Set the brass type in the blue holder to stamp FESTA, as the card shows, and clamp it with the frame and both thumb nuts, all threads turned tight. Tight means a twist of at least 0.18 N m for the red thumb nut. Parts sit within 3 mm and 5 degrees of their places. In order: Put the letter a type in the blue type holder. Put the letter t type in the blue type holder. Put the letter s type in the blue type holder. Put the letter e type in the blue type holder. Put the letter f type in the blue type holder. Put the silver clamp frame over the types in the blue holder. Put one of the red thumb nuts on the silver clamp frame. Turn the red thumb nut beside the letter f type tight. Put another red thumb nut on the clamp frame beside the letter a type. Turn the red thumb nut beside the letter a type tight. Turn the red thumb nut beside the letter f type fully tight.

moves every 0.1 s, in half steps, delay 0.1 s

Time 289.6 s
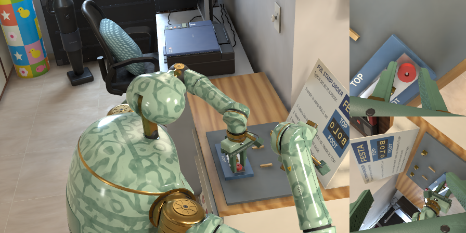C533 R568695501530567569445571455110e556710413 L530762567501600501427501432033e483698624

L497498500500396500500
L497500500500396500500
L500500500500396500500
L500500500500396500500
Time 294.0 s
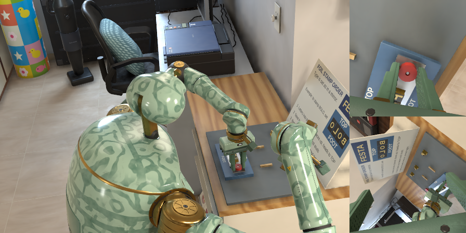C533 R568695501530567569445571455110e556710413 L529762568501600501401501484026e483695623

L503496494500614497500
L503496494500614497500
L503496494500612497500e502476496
L503496494500612497500
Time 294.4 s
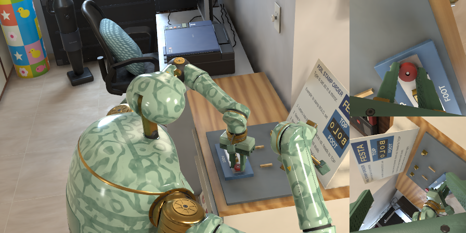C533 R568695501530567569445571455110e556710413 L529762568500600501422500562026e484691622

L503496494500612497500
L503496494499614496500
L503496494500606497500
L503496494500566497500
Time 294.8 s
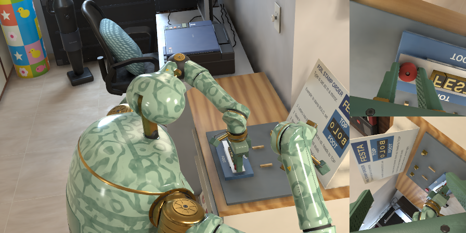C533 R568695501530567569445571455110e556710413 L529763568501600501493499600026e484686621

L503494494499524499500
hold
hold
L503494494499500499510
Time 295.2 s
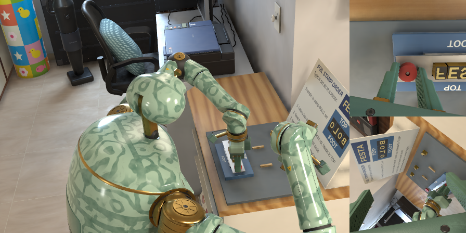C533 R568695501530567569445570455110e556710413 L529763568500600501513499599026e484685621

L503494494499500499507
hold
L500500497
L499500499499492499500
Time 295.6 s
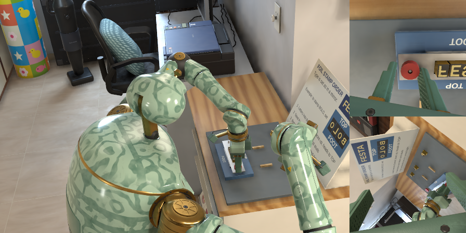C533 R568695501530566569445571455110e556710413 L530762567501600501514499599033e485685621

L499500499500454500500
L499500499499412501500
L497500500499390501500
L497500500499386501500
